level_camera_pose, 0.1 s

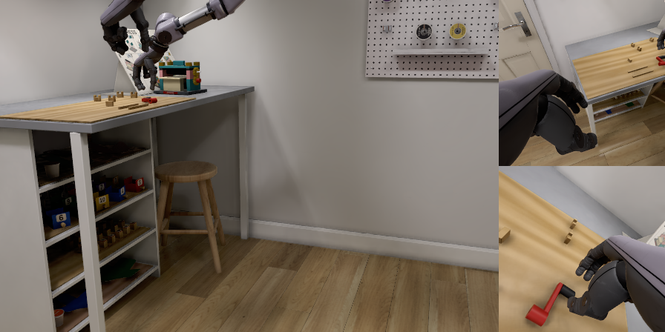R -361 137 1711, 4 100 -1, -84 4 53, 36, tips 15 21 124, 23 72 125, 5 72 125, -11 40 67, -27 37 60. L -270 2 1165, 16 91 39, 94 -3 -33, 42, tips 15 -19 125, 23 -76 126, 5 -76 125, -11 -40 66, -27 -38 59. Base. Camera 998, 0 24 97, 100 1 0
R410534678504600499416504553036t500500500i500500500m500500500r500500500l500500500 L433500541516591539594497467042t500500500i500500500m500500500r500500500l500500500 B500500500

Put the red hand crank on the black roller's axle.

R410536678502600499416502554036r500499499
